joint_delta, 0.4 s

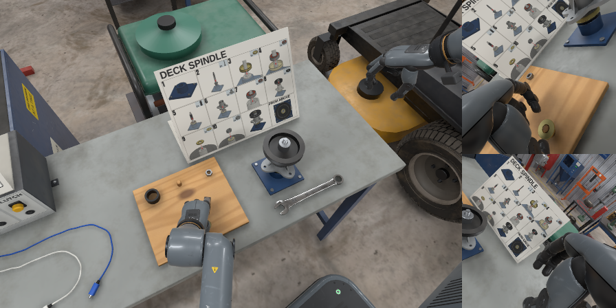R joints 31 107 -20 122 -87 57 -152, 479 -248 285, 1 0 -100, 98 18 1, 44, tips 17 17 123, 26 77 125, 6 77 125, -13 40 67. L joints 12 67 -30 115 59 -45 5, 542 265 36, 3 -2 -100, -82 57 -3, 25, tips 18 -17 108, 27 -75 109, 6 -44 75, -13 -41 67. Torso joints 728. Base. Camera 280 351 822, 43 -30 -85, -59 -81 -1

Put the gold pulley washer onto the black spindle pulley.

R500501500500500499500499t500500500i500499500m500500500r500500500 L494489490493483510501499t500500500i500500500m500500499r500500500 B500500500
